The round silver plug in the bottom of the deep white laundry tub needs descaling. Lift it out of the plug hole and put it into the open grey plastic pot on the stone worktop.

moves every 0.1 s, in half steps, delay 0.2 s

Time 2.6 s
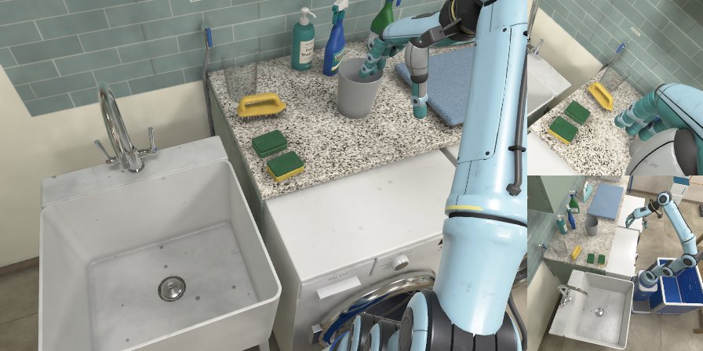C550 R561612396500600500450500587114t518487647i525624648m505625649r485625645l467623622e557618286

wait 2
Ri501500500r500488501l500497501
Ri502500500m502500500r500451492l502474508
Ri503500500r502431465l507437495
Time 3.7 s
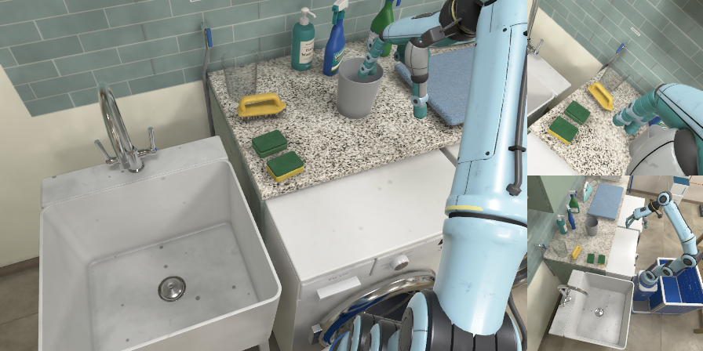C550 R561612396500600500450500587114t518487647i528624648m507625649r488548580l474546575e557618286

R483520508502492502500t500507501i500491501m500493500
R465540515506482503500t500510501i500489500m500490500
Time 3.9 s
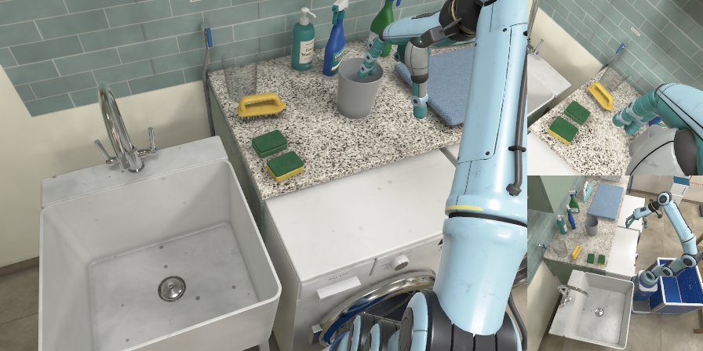C550 R561612396500600500450500587114t518488647i528621649m507624649r488548579l475546572e557618286

R450558521509474507500t500511500i500490500m500490500
R434576524511466509500t500510500i500490500m500489500
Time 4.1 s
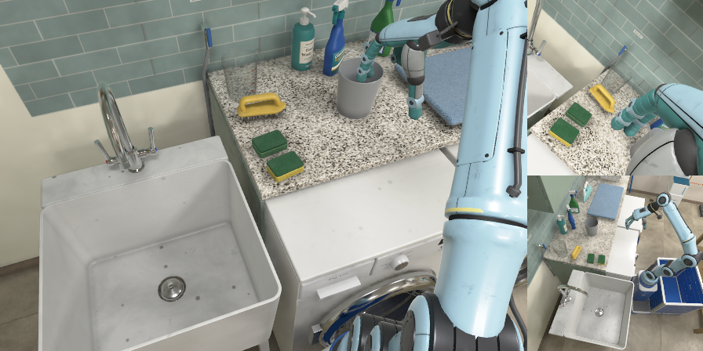C550 R559614397500600501448499585107t518493648i528616650m507619649r488548579l475547571e557619286

R424590525511462511500t500510500i500490500m500489500
R417596520513458513500t500510500i500490500m500489500
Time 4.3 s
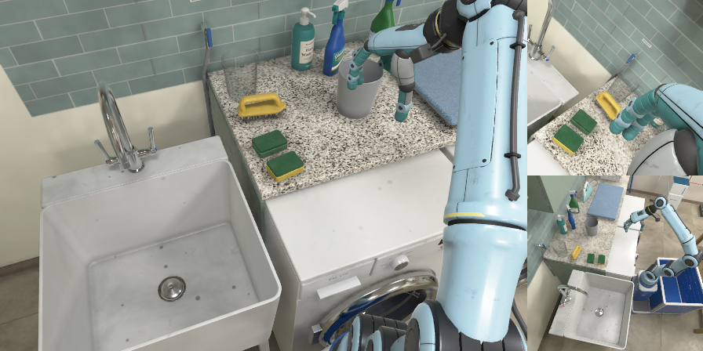C550 R555619399498600503441496580093t518500648i528609649m507612649r488548579l475547571e558619284

R415602516513458515500t500511500i500490500m500490500
R415602510514458517500t500510500i500489500m500490500
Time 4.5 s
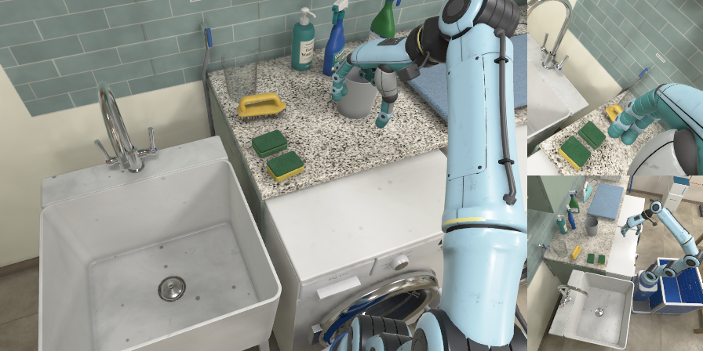C550 R546629401493600507430490571077t518507648i528600649m507603649r488548579l475547571e561621281

R416602506512458517500t500510500i500489500m500489500
R418602499512458519500t500510500i500489500m501489500
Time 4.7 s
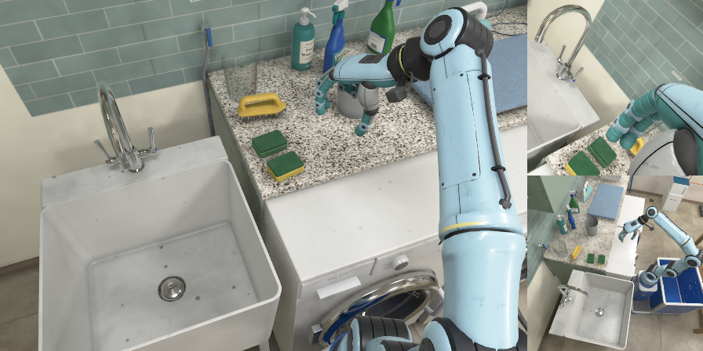C550 R538638403488599510422485561063t518514648i528594649m507597649r488548579l475547571e563621280

R419602495510458521500t500509500i500494500m501489500
R419602493510458521500t500510500i500494500m500495500
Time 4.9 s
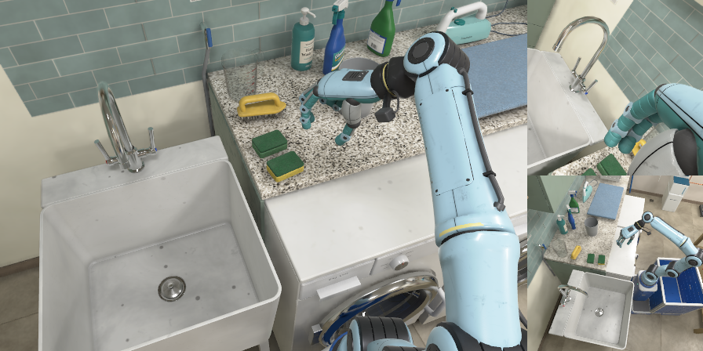C550 R533645403484598511417481553053t518519648i528588649m507591649r488548579l475547571e564622279

R419602491508458521500t500503500m500495500
R421600489506458522500t500504500
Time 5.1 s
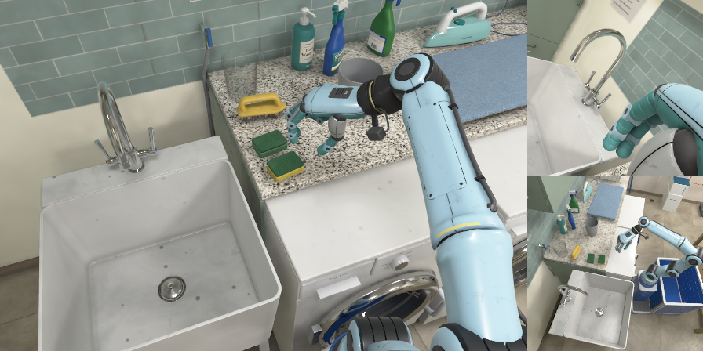C550 R525653403477597511413474541042t518524648i528584649m508584649r488548579l475547571e566622280

R421602487504458524500t500503499i500498499m500498499
R420602485504458524500t501512497i500494498m500495498r500500497l500500498
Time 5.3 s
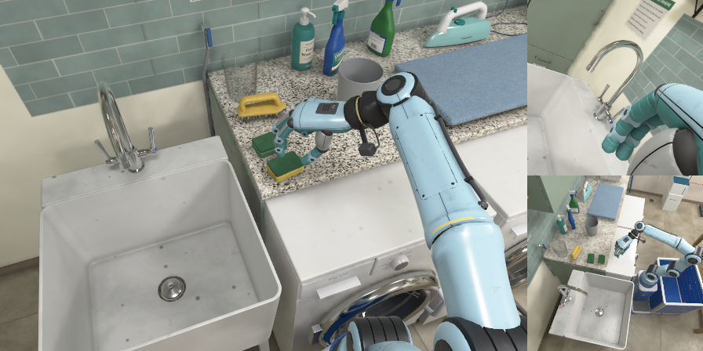C550 R516664401468594510409467526036t518528648i528581649m508582649r488548579l475547571e569622284

R420604483502460524500t500501500i500501500m499500500r500499500l500500499
R418604481502466522500t500504499i500499500m500498500r500500499
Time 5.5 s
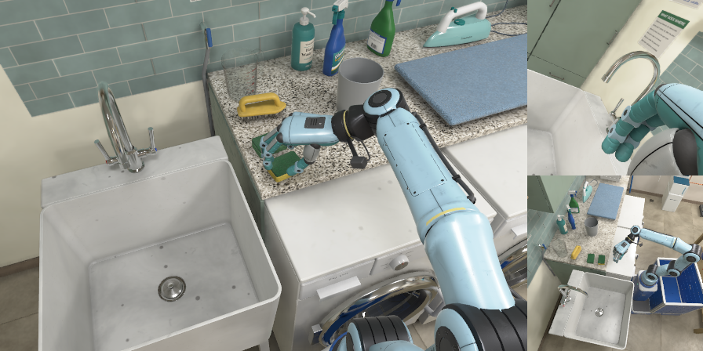C550 R509673400461592506409461514029t518532647i528578648m508580648r488548578l475547571e570621289

R418606481500472520500t499496501i500503501m500502501r500500501l500500501
R416606479499480516500
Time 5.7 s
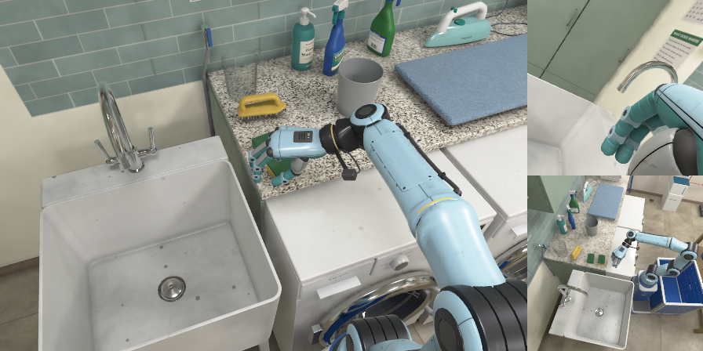C550 R503679399456590503410456506028t518534647i528579649m507580648r488547578l474547570e571621292

R416606479499486514500r500500501
R414606480499492510500
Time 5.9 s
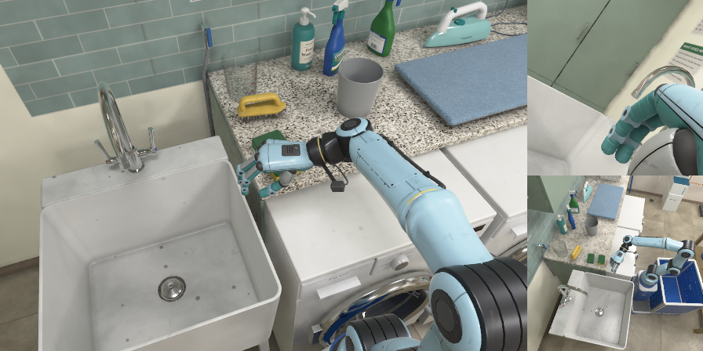C550 R496688397451587500413451499029t518533647i528579649m507580649r488548578l474547570e571621299

R416606481
R414604482
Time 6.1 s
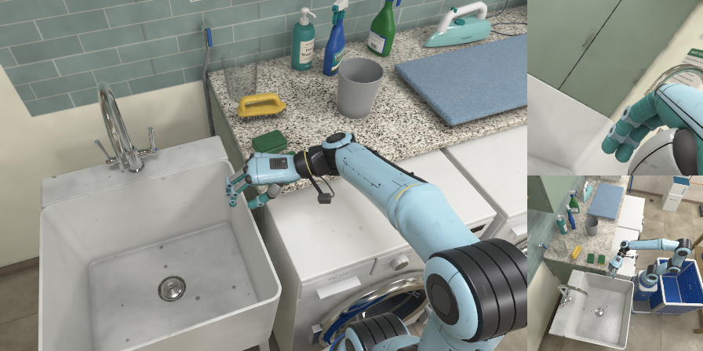C550 R488697395448586497414448496031t518531648i528580649m507581649r488548578l474547571e571621305

R414606484500500500500
R414606486499500494500
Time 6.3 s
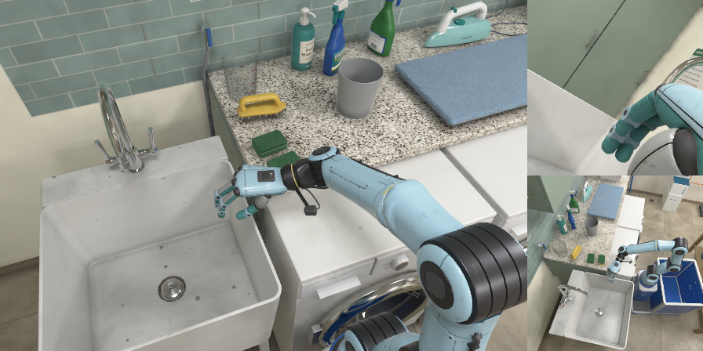C550 R481706394447585497415447495031t518531648i528580649m507581649r488548578l474547571e571621311

R415606488501500488500
R413606490502500482500
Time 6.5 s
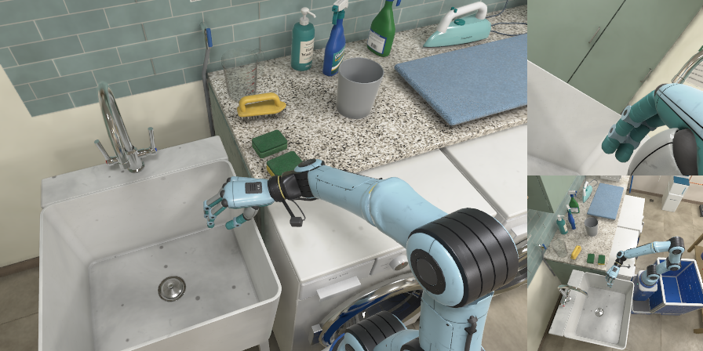C550 R474715392448585496415448495031t518531648i528580649m507581649r488548578l474547571e569622317

R411604492504502476500
R413606494503502472500
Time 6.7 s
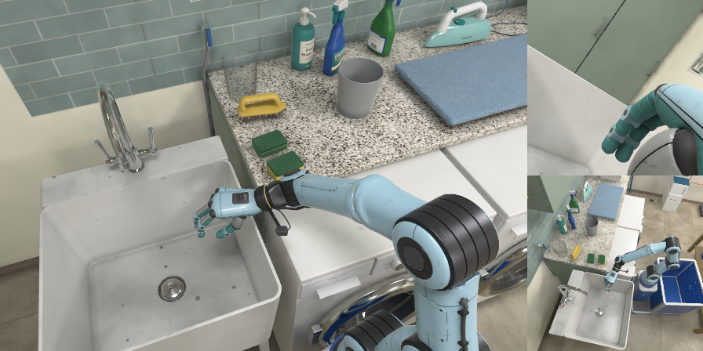C550 R466724391451587496413451494031t518531648i528580649m507581649r488548578l474547571e566623324

R413606498503502468500
R416610502503500468500e406518575
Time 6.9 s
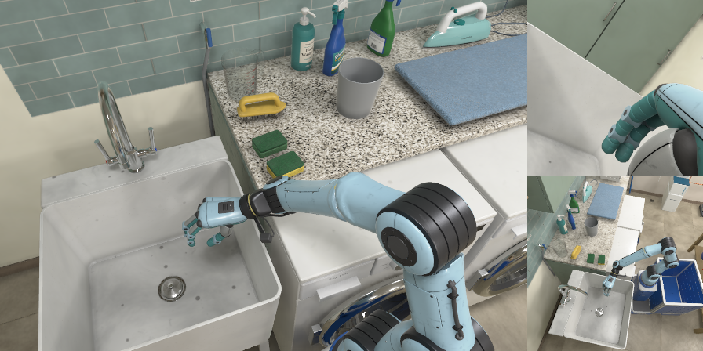C550 R459734391458591497409458494031t518531648i528580649m507581649r488548578l474547571e562625330

R416612504503500468500e396522576
R420614505503500468500
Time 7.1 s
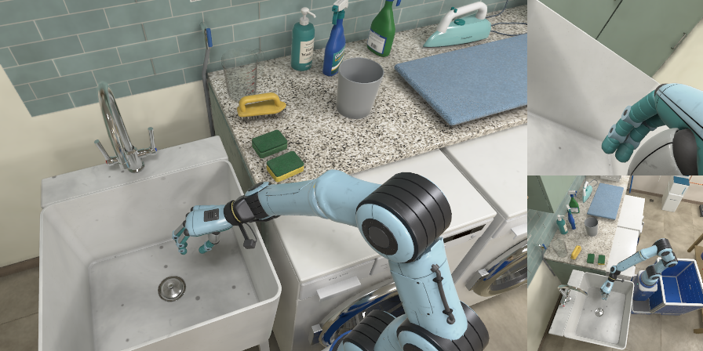C550 R451745391470595498405470494031t518531648i528580649m507581649r488548578l474547571e551627339

R422616507503500468500
R428616508503500470500
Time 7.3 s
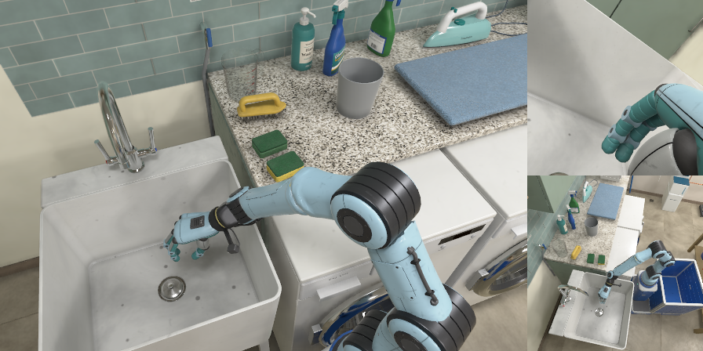C550 R444755391480598498402480494031t518531648i528580649m507581649r488548578l474547571e542629346

R437614512504500474500
R449604511502500480500
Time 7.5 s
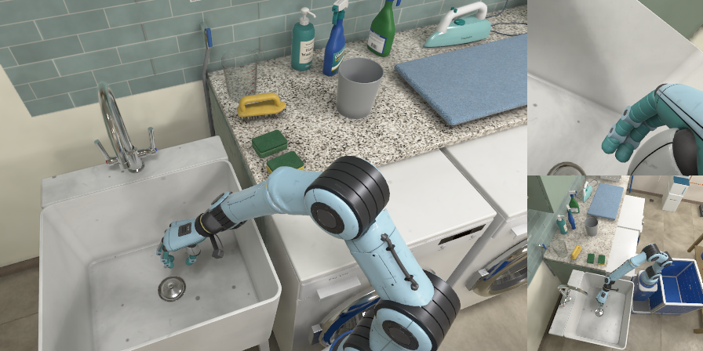C550 R440763391487599499401487494031t518531648i528580649m507581649r488548578l474547571e537631349

R461592510501500488500
R473572508501502494500
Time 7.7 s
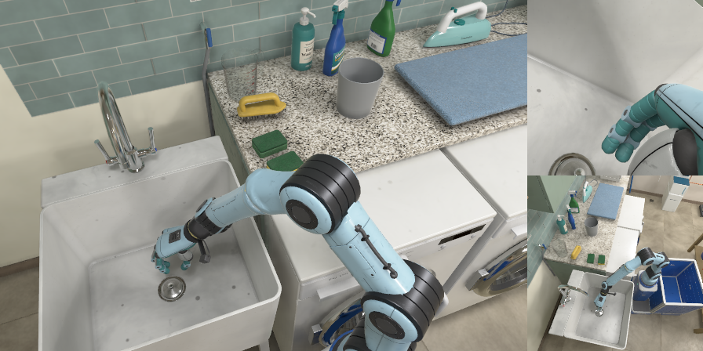C550 R434775393497600499400497493031t518531648i528580649m507581649r488548578l474547571e523637356

R480554506
R490534505
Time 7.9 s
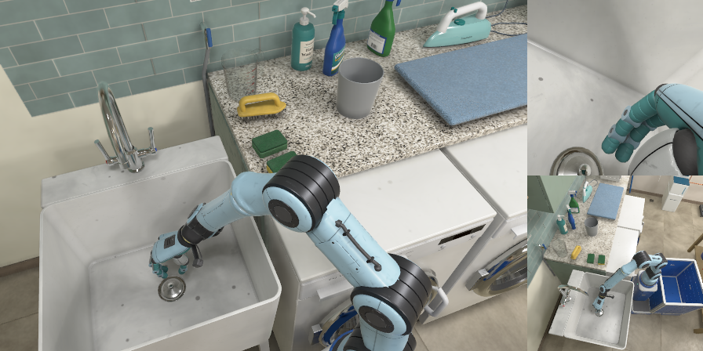C550 R431782393500600499400500494031t518531648i528580649m507581649r488548578l474547571e517641359

R494516503500500500500
hold
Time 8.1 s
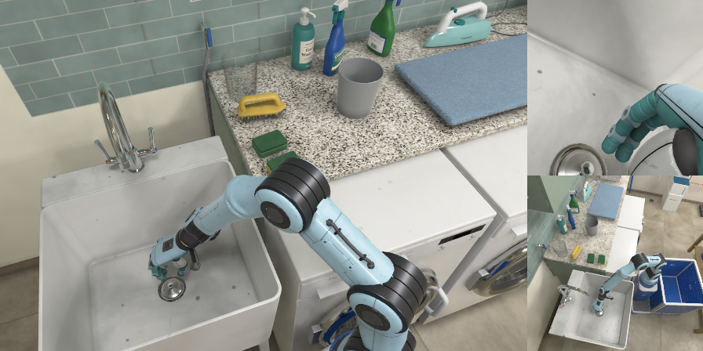C550 R430785394500600500400500494031t518531648i528580649m507581649r488548578l474547571e516643360

R500500500
hold
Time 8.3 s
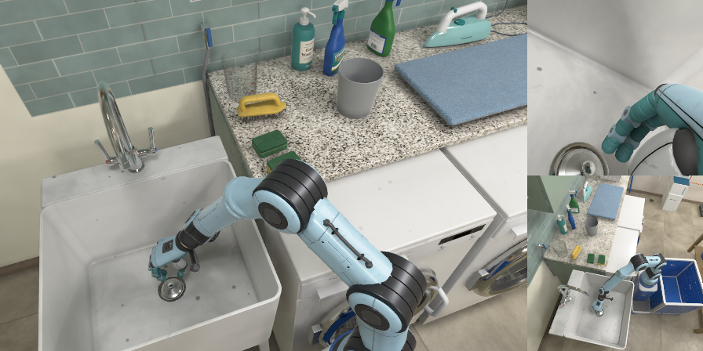C550 R430787394500600500400500494031t518531648i528580649m507581649r488548578l474547571e515644360

hold
R498506496
R491518493
R487534489
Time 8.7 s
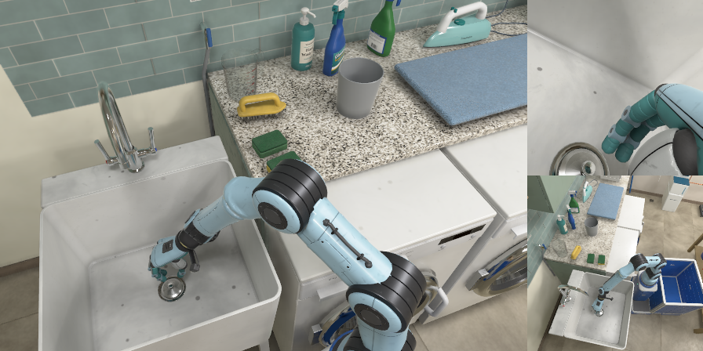C550 R430787394500600500400500494031t518531648i528580649m507581649r488548578l474547571e515645360

R487548487
R491552489
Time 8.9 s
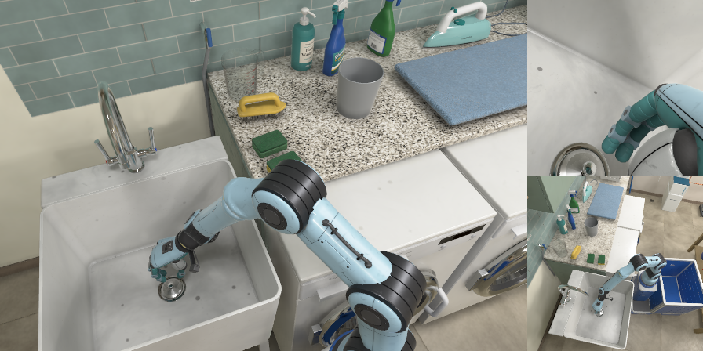C550 R429788393500600500400500494031t518531648i528580649m507581649r488548578l474547571e514645360

R495548492e479532508
R498538498e485524509
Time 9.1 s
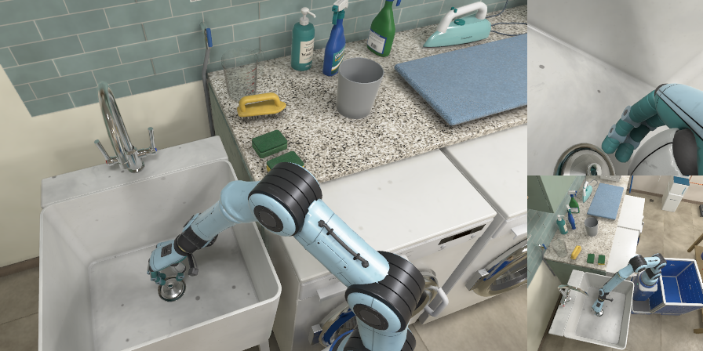C550 R428791393500600500400500494031t518531648i528580649m507581649r488548578l474547571e512648361

R498528500
R500518500
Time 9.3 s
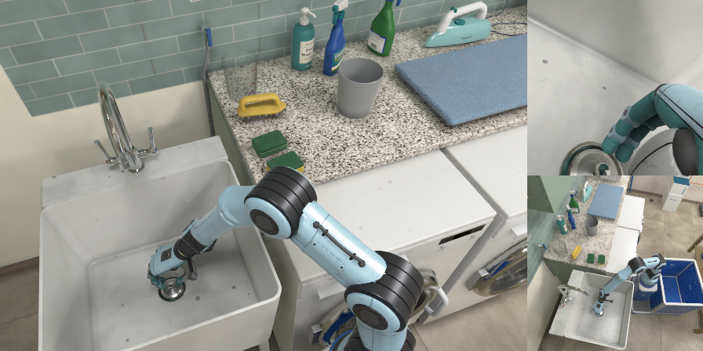C550 R427797392500600500400500494031t518531648i528580649m507581649r488548578l474547571e510652362

R500510500
hold
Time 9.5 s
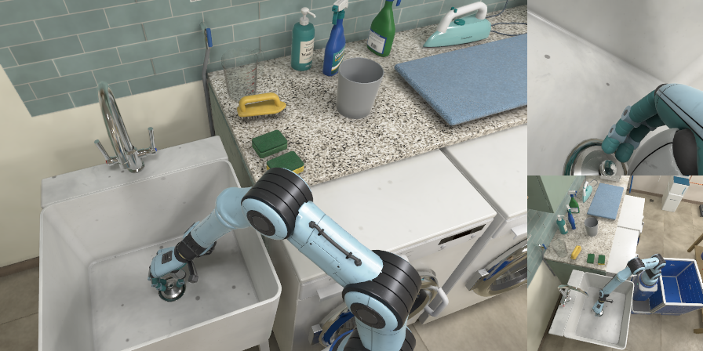C550 R427799392500600500400500494031t518531648i528580649m507581649r488548578l474547571e509653362

hold
hold
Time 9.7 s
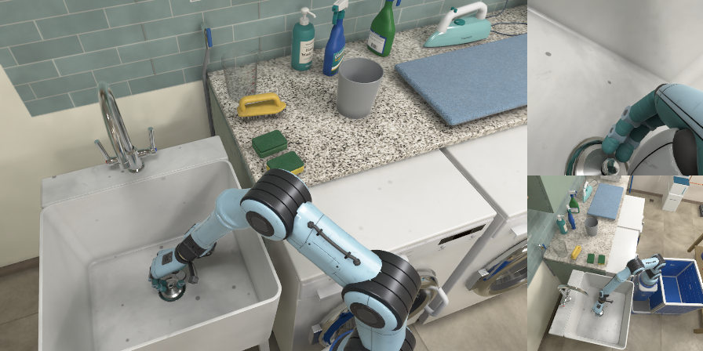C550 R427800392500600500400500494031t518531648i528580649m507581649r488548578l474547571e509654363

Rt500503500i500496500m500497500
Rt500504500i500495500m500495500
Rt500504500i500495500
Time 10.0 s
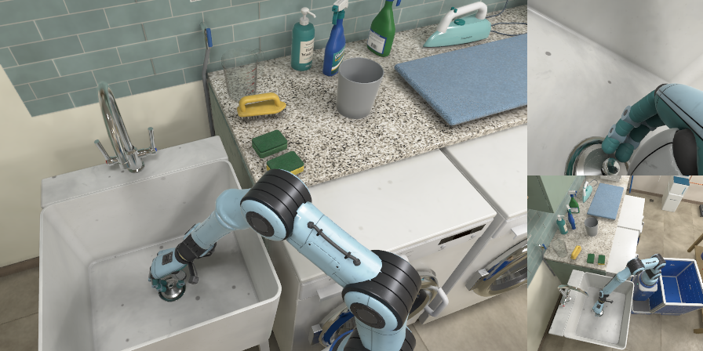C550 R427800392500600500400500494031t518531648i528580649m507581649r488548578l474547571e509654363

Rt500504500i500495500m500495500
Ri500495500m500495500
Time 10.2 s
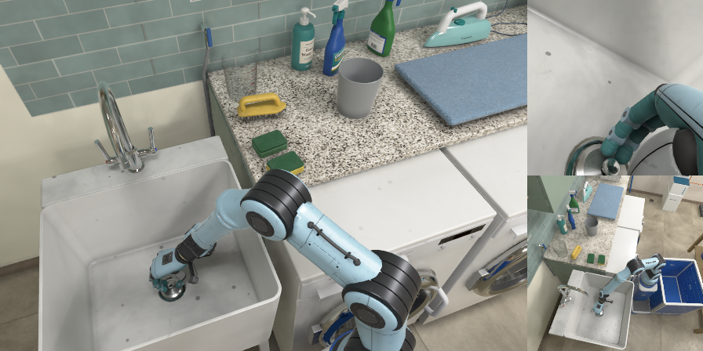C550 R427800392500600500400500494025t518534648i528576649m507577649r488548578l474547571e509654363

Rt500503500i500495500m500495500
Rt500503501i500500499m500501500
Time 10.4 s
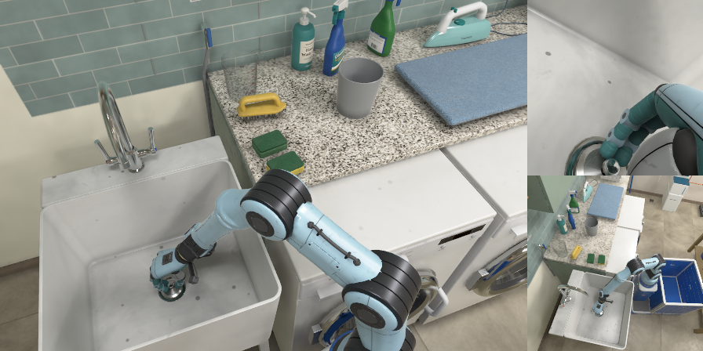C550 R427800392500600500400500494020t518536648i528574649m507575649r488548578l474547571e509654363

Rt500503500i500501499
Rt500504500i500501500
